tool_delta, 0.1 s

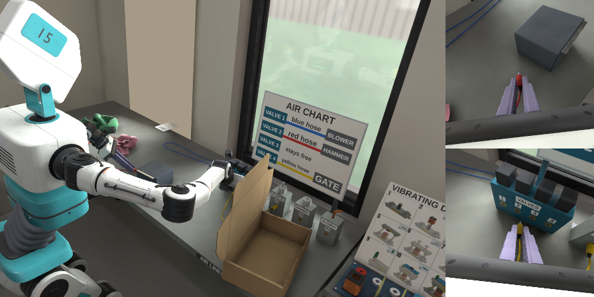R 108 799 1167, 26 73 63, 92 0 -38, 13. L -358 839 1337, 65 75 11, 17 0 -98, 13. Base. Camera 1669, 4 47 88, 100 -8 0

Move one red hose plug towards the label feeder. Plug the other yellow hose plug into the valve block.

R497525505488501513487 L499503505500501500487 B500500500
